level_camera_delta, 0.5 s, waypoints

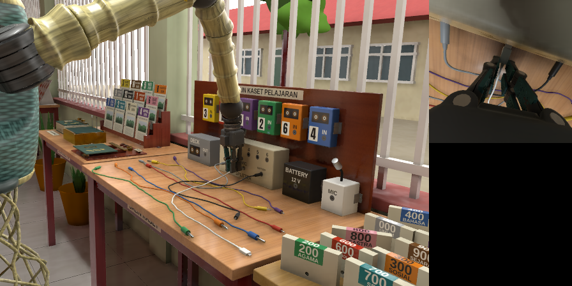R 84 365 1463, 7 100 6, 59 1 -81, 15. Base. Camera 425, 1 18 98, 100 -3 0

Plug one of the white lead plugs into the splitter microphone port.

R509499507500501499485 B500500500
